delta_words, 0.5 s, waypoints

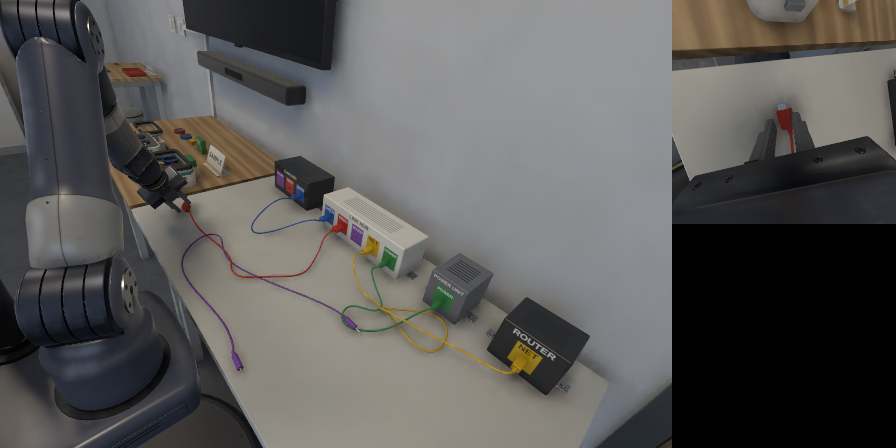R -408 522 829, 18 84 51, 64 -49 59, 25. Base. Camera 550, 5 55 83, 100 -10 0

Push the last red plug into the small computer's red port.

R right 4 down 7 away 3 tipaway 2 tipright 2 close 4 B501500500
